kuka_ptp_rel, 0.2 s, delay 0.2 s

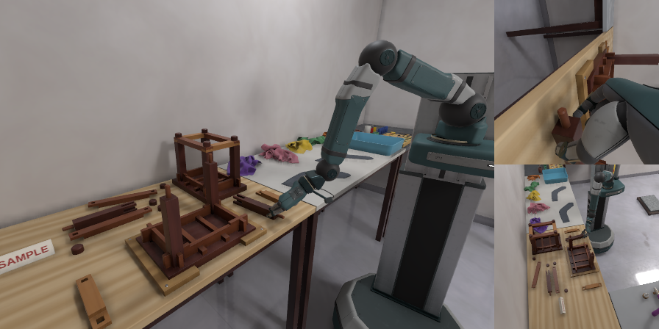R joints 48 59 110 -42 -56, 441 -448 824, -7 -67 -74, 99 -11 0, 26, tips 15 18 125, 15 75 125, 6 43 74. Torso joints 701. Base. Camera 1094 -69 1267, -75 -58 -33, -61 79 0

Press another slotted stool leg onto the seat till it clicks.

GRIP(21.7)
SET_thumb({thumb_x 0.7, thumb_y 5.3, thumb_z 0.0})
SET_index({index_x 0.2, index_y -5.2, index_z -0.7})
